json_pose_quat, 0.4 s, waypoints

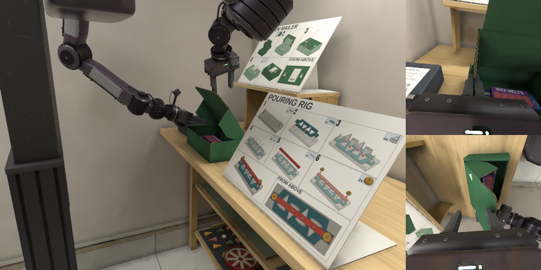R 477 27 263, 36 39 -85, -93 15 -32, 56. L 497 196 102, 95 -12 -30, -12 -99 2, 2. Base. Camera -75 -734 357, 51 81 -28, 85 -52 3
{"right": {"position": [0.477, 0.027, 0.263], "rotation": [0.272, -0.651, 0.708, 0.023], "gripper": 0.056}, "left": {"position": [0.497, 0.196, 0.102], "rotation": [0.042, 0.804, -0.041, 0.591], "gripper": 0.002}, "base": [0.000, 0.000, 0.000]}

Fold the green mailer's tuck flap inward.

{"right": {"position": [0.463, 0.029, 0.220], "rotation": [0.239, -0.647, 0.722, 0.062]}, "left": {"position": [0.498, 0.196, 0.102], "rotation": [0.042, 0.803, -0.040, 0.594], "gripper": 0.000}, "base": [0.001, 0.000, 0.000]}
